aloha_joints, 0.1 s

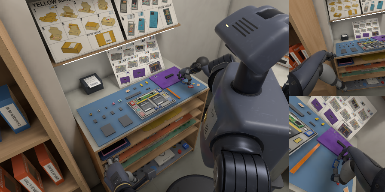R joints -36 18 61 127 39 -77 7, 224 -562 50, 0 -1 -100, 77 -63 1, 17, tips 17 24 107, 17 69 108, 7 45 62, -10 42 56, -22 42 51. L joints -4 33 5 134 71 -71 5, 391 145 145, -4 -56 -83, -84 46 -27, 96, tips 15 12 123, 21 -106 124, 4 -106 125, -13 -107 122, -28 -104 102. Torso joints 687. Camera 219 468 817, 20 -73 -66, -97 -23 -4
[-0.075, 0.569, 0.080, 2.339, 1.240, -1.244, 0.094, 1.00, 0.015, 0.012, 0.123, 0.021, -0.106, 0.124, 0.004, -0.106, 0.125, -0.013, -0.107, 0.122, -0.028, -0.104, 0.102, -0.631, 0.307, 1.063, 2.219, 0.679, -1.344, 0.121, 0.18, 0.017, 0.024, 0.107, 0.017, 0.069, 0.108, 0.007, 0.045, 0.062, -0.010, 0.042, 0.056, -0.022, 0.042, 0.051, 0.687]

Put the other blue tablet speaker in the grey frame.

[-0.074, 0.569, 0.080, 2.339, 1.240, -1.244, 0.094, 1.00, 0.015, 0.012, 0.123, 0.021, -0.106, 0.124, 0.004, -0.106, 0.125, -0.013, -0.107, 0.122, -0.028, -0.104, 0.102, -0.586, 0.267, 0.940, 2.342, 0.538, -1.417, 0.243, 0.02, 0.017, 0.030, 0.105, 0.018, 0.064, 0.106, 0.007, 0.045, 0.062, -0.010, 0.043, 0.056, -0.021, 0.041, 0.051, 0.687]
